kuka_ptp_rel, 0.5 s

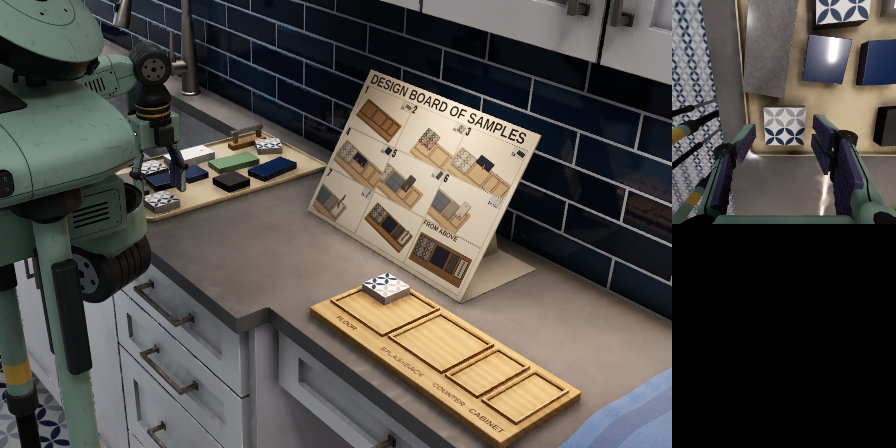R joints -114 107 63 123 61 102 -107, 461 255 961, 0 0 -100, 100 0 0, 70. Torso joints 576. Base. Camera -259 -1144 1681, 57 68 -46, 77 -63 3

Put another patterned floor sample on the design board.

PTP_REL {A1 -0.14, A2 -0.94, A3 1.55, A4 1.29, A5 1.48, A6 -1.05, A7 0.02}
GRIP(66.4)
